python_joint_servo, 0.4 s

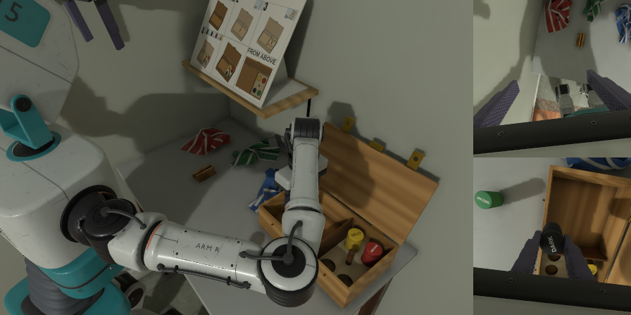R joints 92 76 -82 101 -87 100 -46, 419 -431 165, 0 1 -100, 94 -34 0, 41. L joints 158 24 -117 70 138 -110 41, 404 180 528, 17 0 -99, 0 -100 0, 128. Torso joints 322. Base. Camera -99 -637 818, 61 46 -64, 57 -82 -5
right.servo_j([1.604, 1.334, -1.429, 1.759, -1.522, 1.739, -0.797])
right.gripper.move(0.041)
left.servo_j([2.763, 0.427, -2.040, 1.224, 2.412, -1.915, 0.721])
left.gripper.move(0.128)
torso.move(0.322)
base.move(0.000, 0.000, 0.000)

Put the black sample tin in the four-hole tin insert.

right.servo_j([1.574, 1.438, -1.410, 1.606, -1.563, 1.736, -1.059])
right.gripper.move(0.035)
